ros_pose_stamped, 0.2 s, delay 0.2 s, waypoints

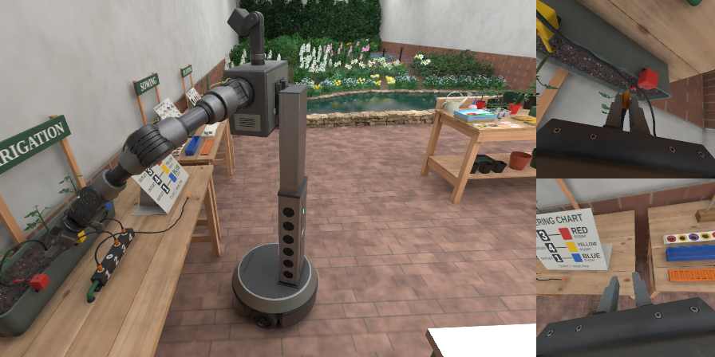R 503 -311 323, 63 36 -69, 51 -86 0, 24. L 520 798 206, 63 42 -66, -62 78 -10, 13. Base. Camera -389 1220 831, 28 -83 -48, -95 -30 -3
right_pose: {position: {x: 0.5025, y: -0.3107, z: 0.3227}, orientation: {x: -0.887, y: -0.241, z: -0.381, w: 0.101}}
right_gripper: {position: 0.0237}
left_pose: {position: {x: 0.5197, y: 0.7980, z: 0.2062}, orientation: {x: -0.318, y: 0.852, z: 0.094, w: 0.404}}
left_gripper: {position: 0.0134}
base: {forward: 0.0000, left: 0.0000, turn_left: 0.000}

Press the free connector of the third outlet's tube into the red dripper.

right_pose: {position: {x: 0.5022, y: -0.3117, z: 0.3221}, orientation: {x: -0.886, y: -0.240, z: -0.384, w: 0.104}}
left_pose: {position: {x: 0.5249, y: 0.8080, z: 0.2002}, orientation: {x: -0.307, y: 0.859, z: 0.137, w: 0.385}}
left_gripper: {position: 0.0000}
base: {forward: -0.0001, left: 0.0000, turn_left: 0.001}
